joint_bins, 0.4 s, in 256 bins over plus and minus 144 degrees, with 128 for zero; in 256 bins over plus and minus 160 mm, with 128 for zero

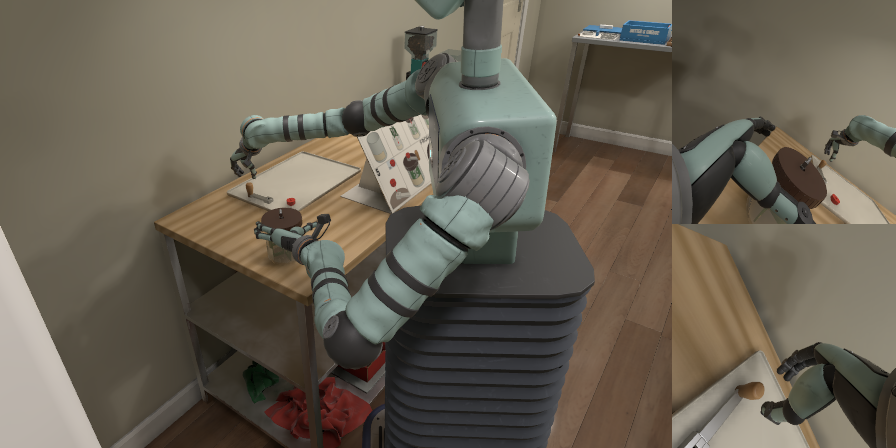R joints 43 46 -27 54 40 -73 54, 591 -514 82, -14 -28 -95, 89 -45 0, 40, tips 13 14 104, 20 66 106, 5 66 105. L joints 38 22 -74 96 122 34 -12, 401 -139 138, 5 -99 -14, -100 -5 0, 81, tips 13 30 91, 17 -108 92, 4 -109 92. Torso joints 317. Base. Camera 185 883 779, 8 -84 -53, -100 -7 -4

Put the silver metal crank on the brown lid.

128 128 128 128 128 128 128 132 128 128 128 128 128 128 128 128 128 128 128 128 128 128 128 128 255 128 128 128 128 128 128 128 128 128 128 128 128 128
